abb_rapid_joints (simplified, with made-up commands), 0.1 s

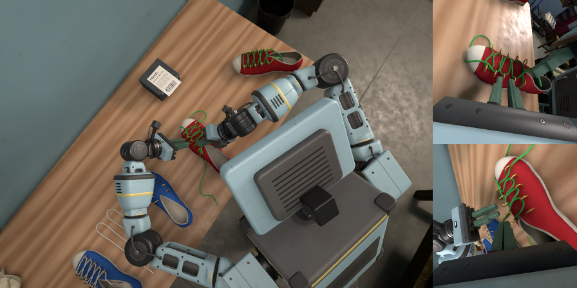R joints 138 21 -100 109 81 -43 130, 503 84 124, 28 61 -75, -46 -60 -66, 1. L joints 110 40 -73 80 126 -81 -36, 551 131 88, -27 -71 -65, -88 -9 46, 12. Torso joints 314. Base. Camera 321 182 1175, 14 -13 -98, -64 -77 1
T_ROB_R: MoveAbsJ [137.6,20.9,-100.4,108.6,81.4,-42.7,129.7], v10, fine, tool0;
T_ROB_R: g_MoveTo 0.8;
T_ROB_L: MoveAbsJ [109.9,39.9,-72.7,80.1,125.6,-81.4,-36.3], v10, fine, tool0;
T_ROB_L: g_MoveTo 12.4;
Set_torso [313.6];
Set_base [0.0,0.0,0.0];

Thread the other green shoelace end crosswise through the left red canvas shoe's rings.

T_ROB_R: MoveAbsJ [137.6,21.0,-100.4,108.6,81.5,-42.7,129.7], v10, fine, tool0;
T_ROB_R: g_MoveTo 0.2;
T_ROB_L: MoveAbsJ [109.8,39.2,-72.7,79.1,125.6,-82.2,-37.2], v40, fine, tool0;
Set_base [0.0,-0.2,0.0];
